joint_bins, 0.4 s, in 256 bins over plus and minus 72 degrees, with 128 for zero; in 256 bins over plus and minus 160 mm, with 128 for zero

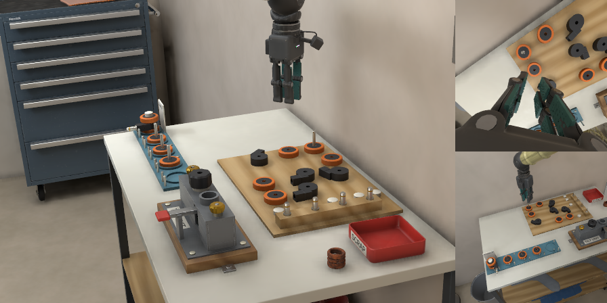R joints 107 4 34 60 -40 -59 82, 942 -31 163, -1 0 -100, -77 -64 1, 25. Torso joints 811. Camera 311 -1546 686, 28 88 -38, 95 -32 -6

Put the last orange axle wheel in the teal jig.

116 122 120 102 140 122 158 56 128
